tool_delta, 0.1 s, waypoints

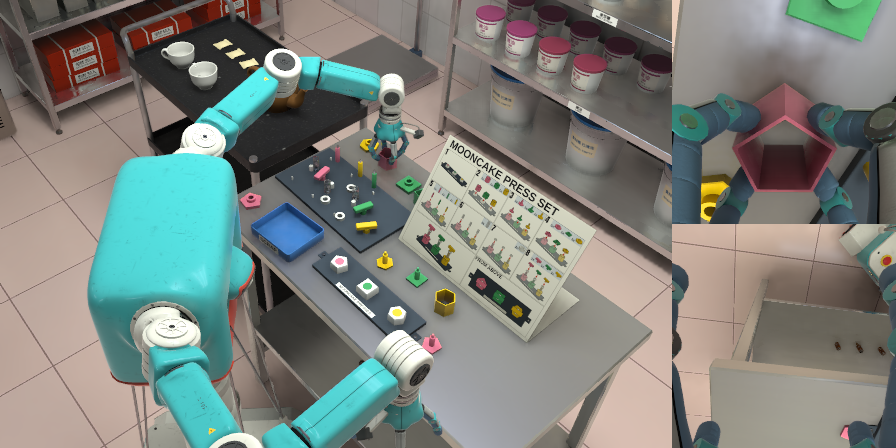R 96 1125 621, 0 100 0, -4 0 100, 126, tips 0 -73 123, 72 0 123, 0 72 123, -72 0 123. L 138 1285 1558, 1 100 0, 25 -1 -97, 43, tips 0 27 122, 27 0 122, 0 -29 123, -29 0 122. Base. Camera 1339, 0 71 71, 100 1 0

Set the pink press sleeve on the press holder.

R500500500500500500500t500500500i500500500 L501580478500500500485t500488495i484499494m500520493r520500492 B500500500
